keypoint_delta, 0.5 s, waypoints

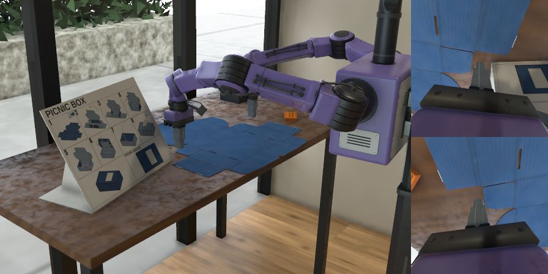R 187 626 1952, 1 100 1, -64 1 -77, 0. L -84 625 1616, 0 100 0, -64 0 -77, 0. Base. Camera 671, 0 35 94, 100 0 0

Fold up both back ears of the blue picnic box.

R502532503498500498498499498 L498531501498500496503500503 B500500500
